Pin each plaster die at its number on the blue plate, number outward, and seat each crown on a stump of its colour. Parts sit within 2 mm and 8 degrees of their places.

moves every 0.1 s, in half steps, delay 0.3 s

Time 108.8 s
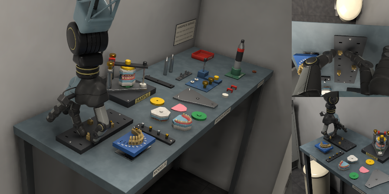C527 R471636460503600498418504558022t500475676i530624657m500521677r470625657e508469415

Rm500496500
Rt500506499m500495500
R501502499t500506499m500495500
Rt500503499m500496500
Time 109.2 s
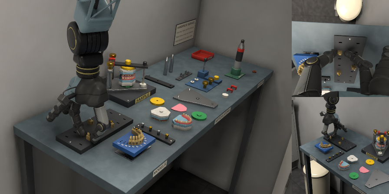C527 R471636461503600498418504558017t500479676i530624657m500519678r470625657e508469415

Rt500504498i500499500m500495498r500499501
Rt500508497i500494505m500488495r500494505
Rt500512495i500493506m500481492r500493506
R500496500i500492506r500492506
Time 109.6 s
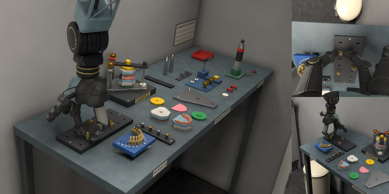C527 R471636460503600498418504558012t500482676i530624658m500517678r470624657e508469415

R500490500t500512495i500492506r500492506
R500486500i500492506r500492506
R501484501500502500500i500492505r500492505
R501466501500514500500i500492505r500492505
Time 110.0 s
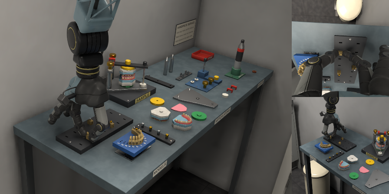C527 R471636460503600498418504558009t500483676i530615665m500516677r470616664e508468415

R503444500500530500500i500492505r500492505
R514432497501550501500i500492505r500492505e508440469
R529436492501568501500i500492504r500492505e510442460
R548458484501576501500i500493503r500491504
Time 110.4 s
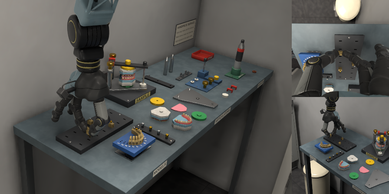C527 R471629460503600498425504566009t500483675i530606671m500516677r470607670e509462414

R562480484501578499500
R572496482501576499500i500496502r500495502e506476479
R573500481501576499500e505480483
R576508481503568500500e504486490
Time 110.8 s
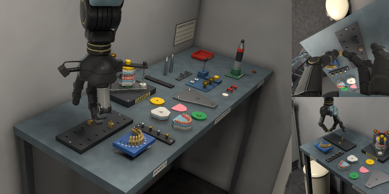C527 R480619458501600498469502595009t500483675i530597675m500516677r470596675e511451408

R573516481501558499500e501492501
R551528487501536499500e497510506
R521536495e495526506
R506534500e495528506
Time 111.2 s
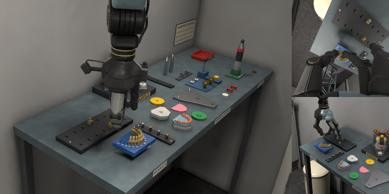C527 R496621454500600500519500598009t500483675i530595676m500516677r470595676e511447406

R501526499e496524504
Re497512506
R503504500
hold
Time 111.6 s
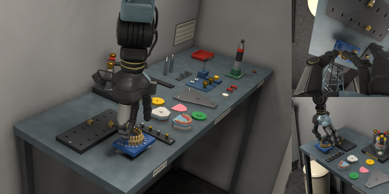C527 R498627453501600500524500597009t500483675i530594676m500516677r470595676e510452407

R500500500
hold
R501502501
R503504503
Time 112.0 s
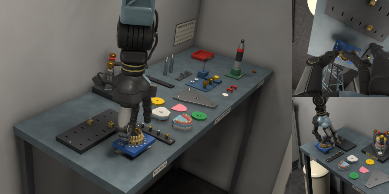C527 R499628453501600500524500597009t500483675i530594676m500516677r470595676e510453408

R504506501e500506497
R503506500e500508494
R504508498
R500510500
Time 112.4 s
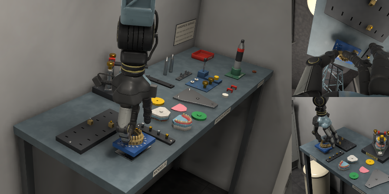C527 R499629453500600500524500597009t500483675i530594676m500516677r470595676e510454408

R500512500
R500510500
hold
hold
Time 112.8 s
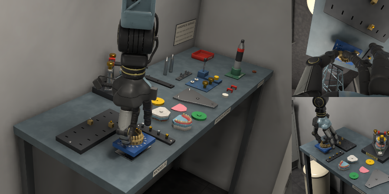C527 R499631453501600500524500597009t500483675i530594676m500516677r470595676e510456408

hold
hold
hold
hold
hold
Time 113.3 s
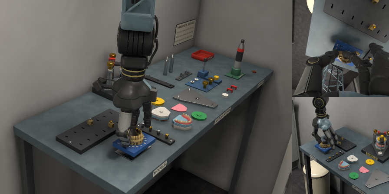C527 R499631453500600500524500597009t500483675i530594676m500516677r470595676e510456408

hold
Rt500506498m500490496
Rt500501500m500499500
Rt500499500m500501500
hold
Rt500499500m500500499
Rt500498500m500500499
Rt500495500m500503500
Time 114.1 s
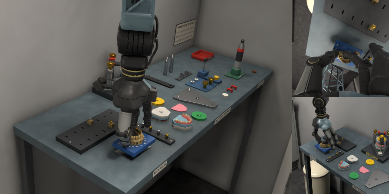C527 R499631453500600500524500597012t500482676i530594676m500518678r470595676e510456408

Rt500495500m500504500
Rt500495500m500503500
Rt500496500m500501500
R500488500m500499500
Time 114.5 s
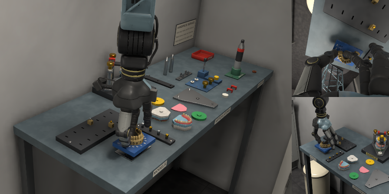C527 R499631453500600500524500597017t500479675i530594676m500520678r470595676e510456408

R500466500
R489454512500486500500i500511494m500500501r500511494
R469460534500462500500i500517491m500501500r500520489e503480503
R446476551500444500500i500520488m500501500r500520489e498502517
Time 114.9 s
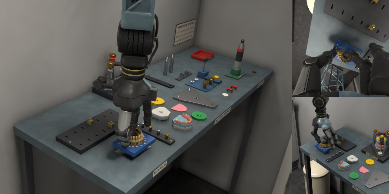C527 R499628453500600500524500597022t500476675i530594676m500521677r470594676e510453408

R441492557499434499500i500516489m500501500r500515490e495518520
R444502554500432500500i500514489r500512491
R448504553500432500500i500510492r500509493
R445502553500432500500r500507495e494522538
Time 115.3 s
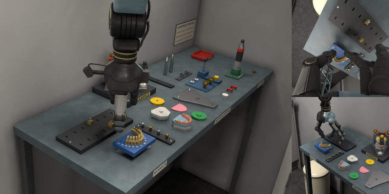C527 R490623462501600500488500599023t500476675i530614665m500521678r470615665e510452410

R444504554500432500500i500503497e495524537
R444512554500434503500i500502499r500501499e496530543
R444526554500440503500
R455540545500456500500
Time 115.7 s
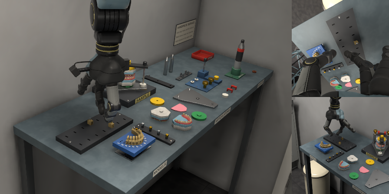C527 R478624473501600500441501581023t500476675i530623658m500522678r470624658e509458418

R475548523500478500500r500502498
R493546504
R500536500
R501522501
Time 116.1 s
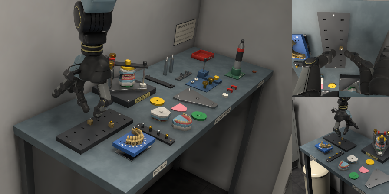C527 R469631482502600500418502557023t500476675i530625657m500522678r470623658e508469426

R500510500
hold
hold
Rt500502500m500498500r500502498
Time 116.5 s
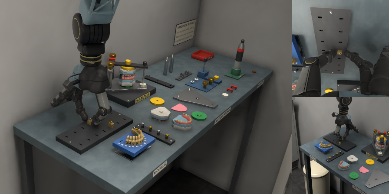C527 R469636482501600500418501558023t500476675i530624657m500522678r470623659e508473428

Rt500504500m500496500
hold
Rm500496500
Rt500504500m500496500
Rm500496501
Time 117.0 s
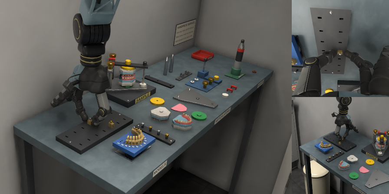C527 R469636482501600500418501558019t500478675i530624657m500520678r470622659e508473428

Rt500503501m500496501
Rt500501500m500498499
Rt500505498i500498502m500491496r500500499
Rt500510495i500494505m500484492r500496503
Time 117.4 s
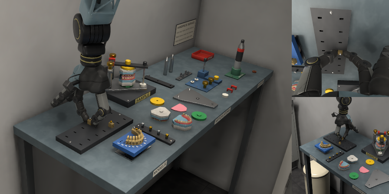C527 R469636482501600500418501558013t500480675i530624657m500516678r470622659e508473428

R500500500t500511495i500490508m500482492r500493506
R500494500t500512496i500491507r500493505
R500488500t500511496i500492506r500495504
R500486500i500492505r500496503
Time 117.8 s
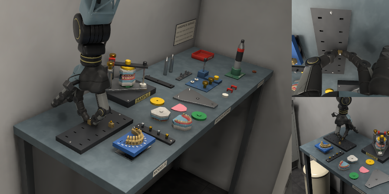C527 R469636481501600500418501558010t500482675i530621661m500515677r470617664e508473428

R500476500500504500500i500492505r500494504e500484489
R501456501500516500500i500492505r500497502e501466479
R507438493500534500500i500492505
R519430482500552500500i500492505r500499501
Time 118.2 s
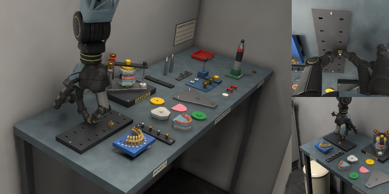C527 R469634481501600500419501558009t500482675i530610668m500515677r470611668e508470427

R533442468500566500500
R545468455500572500500e507460443
R552490445499574499500i500499500r500501500e507478440
R555500445499572499500
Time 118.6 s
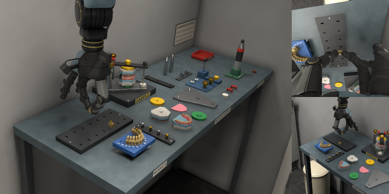C527 R471621479500600500439500579009t500482675i530601674m500515677r470608671e509458420

R553500446501572499500
R559502443501572499500i500498501e508480453
R560504439499568499500e509480459
R559512440499558499500e507486466
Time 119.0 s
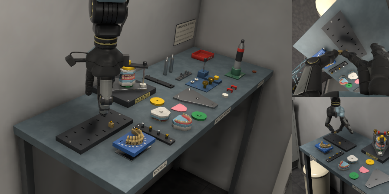C527 R482619468500600500488500599009t500482675i530599675m500515677r470607671e510453409

R548522455499540499500e503502476
R526532475500520500500
R510534493
R503530500
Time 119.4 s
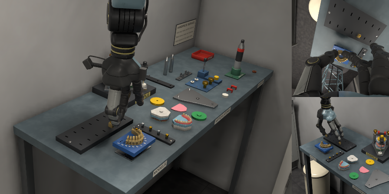C527 R494621456500600500534500594009t500482675i530597676m500514677r470607671e511451402

R503520500
hold
hold
hold
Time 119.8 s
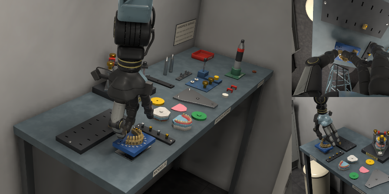C527 R496627454500600500538500592009t500482675i530597676m500514677r470607671e511455403

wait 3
R503502500
R504504498
R504506498
R501508499
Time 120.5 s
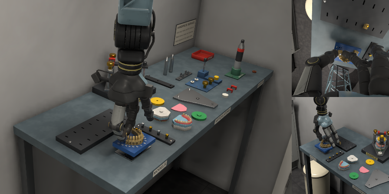C527 R496628454500600500538500592009t500482675i530597676m500515677r470607671e511455404

R500510500
R500512500
R500510500
R501506501
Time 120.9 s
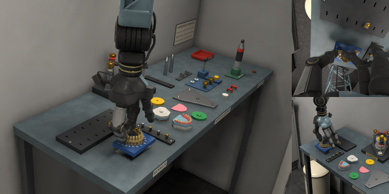C527 R497629454500600500538500592009t500482675i530597676m500514677r470607671e510457404

hold
hold
R500500500
Rt500509497i500499500m500486495
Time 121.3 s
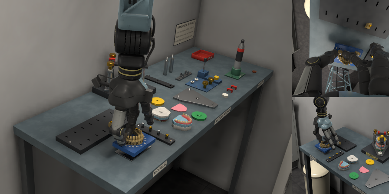C527 R497631454500600500538500592009t500482675i530597676m500514677r470607671e510458405

Rt500503499m500495498
Rt500499500i500501500m500501500r500501500
Ri500501500
Rt500499500
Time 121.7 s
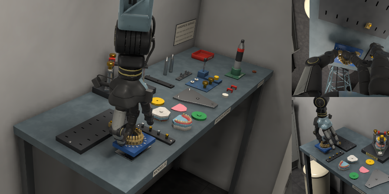C527 R497631454500600500538500592010t500482675i530596676m500515677r470607671e510458405

Rt500499500m500500499r500501500
Rt500497500m500502500r500498501
Rt500496500m500504500
Rm500503500r500499501
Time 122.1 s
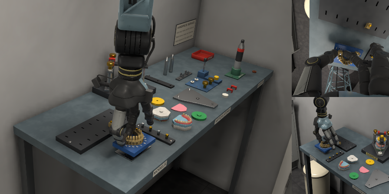C527 R497631454500600500538500592013t500480675i530597676m500517678r470607671e510458404

Rt500498500i500512493m500503500r500509494
R501496499i500516491r500514490
R500476500500498500500i500516490m500502500r500513490e504480490
R500454503500492500500i500513490e507464487
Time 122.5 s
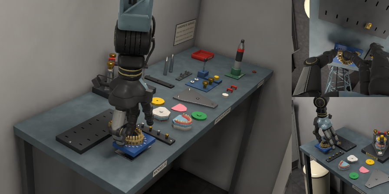C527 R497631454500600500538500592020t500477676i530597676m500520677r470607671e510458405

R492454520499468499500r500505496e504468498
R483470542499444499500i500508494r500505496e499484518
R478488553497430500500i500508494r500505496e494504536
R476498552497428500500r500505496e493512540
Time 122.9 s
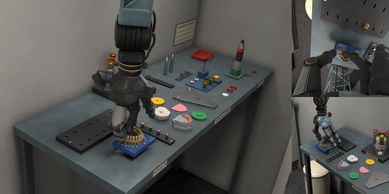C527 R497625454500600500534500594022t500476676i530612667m500521677r470619662e511453403

R479502546497428500500i500505496e494516533
R480504544499428499500i500505495
R480506547500430500500
R478506550500430500500i500504496r500502498e496512540
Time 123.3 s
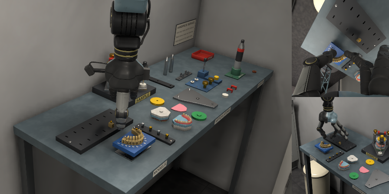C527 R492623464501600498484502599022t500476676i530620662m500522677r470624658e510454410

R478514550497430500500e496524540
R477528550499434499500i500505496
R484544534500456500500t500499500i500505496r500503497
R492552517500482500500
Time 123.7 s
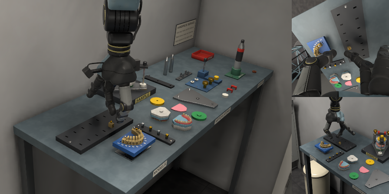C527 R488624474502600498437503577022t500476676i530620661m500522677r470623659e509458418

R500546503
R500532500e499528504
R500516500e499516499
hold
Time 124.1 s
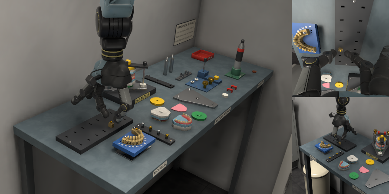C527 R485634480504600498418505558023t500476676i530624658m500522677r470622659e508468424

Rm500501501
hold
Rt500501500i500501499r500502498
Rt500504500m500498501
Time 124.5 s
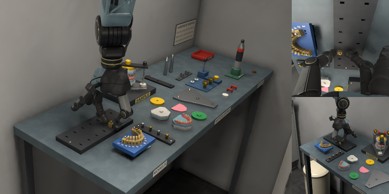C527 R485636480504600498419504558023t500476676i530624658m500521677r470622659e508470424

Rm500497500
R501502499500500500500t500504500m500496500r500503497
Rt500504500m500496500
Rt500504500m500496500
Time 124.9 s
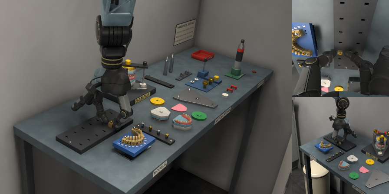C527 R485636480503600498419504558019t500478676i530623659m500520678r470621660e508470424

Rt500504500
Rt500501500m500499500
Rt500505498i500499500m500492497r500502498
Rt500509496i500496503m500485494r500498502
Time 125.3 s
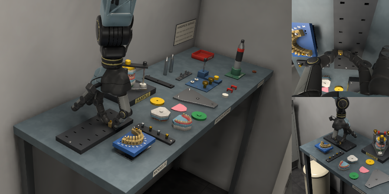C527 R485636480503600498419503558013t500481676i530623659m500517678r470621660e508470424

Rt500511495i500492506m500482492r500494505
R500496500i500493505m500483493r500492506
R500490500t500511496i500495503r500492506
R501486501i500499501r500494505
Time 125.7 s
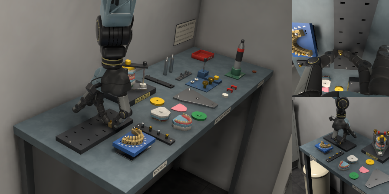C527 R485637480503600498419504558010t500483675i530615665m500516677r470618663e508470424

R501484501500502500500i500501499r500494504
R501468501500516500500
R500448500500532500500r500498501
R503438494501552501500e503452473
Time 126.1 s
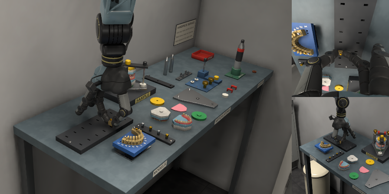C527 R485634480503600498419504558009t500483675i530606671m500516677r470610669e508468424

R507440487501568501500e505456463
R510456471500576500500e506464456
R513472460500576500500e506474453
R518490451500576500500e506486450
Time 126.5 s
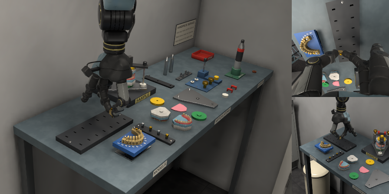C527 R486623479502600498444502583009t500483675i530603674m500516677r470603673e509458419

R517496450503576500500
R520500447503576500500
R521502443501574499500e508488453
R522508441500570500500e508498450
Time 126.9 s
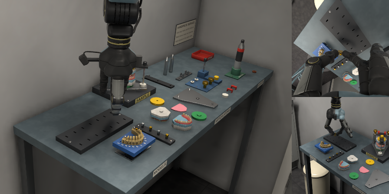C527 R489619470500600499497501600009t500483675i530603674m500516677r470603673e510454409

R519516441500560500500e507504457
R516528460501538499500
R507536484
R503534497
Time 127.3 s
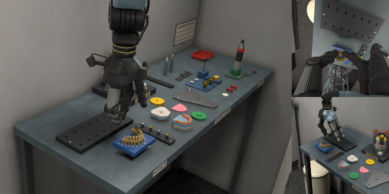C527 R493621457500600499546501589009t500483675i530603674m500516677r470603673e512453400

R503524500499500501500
R503512500
R501504501500500500500
hold
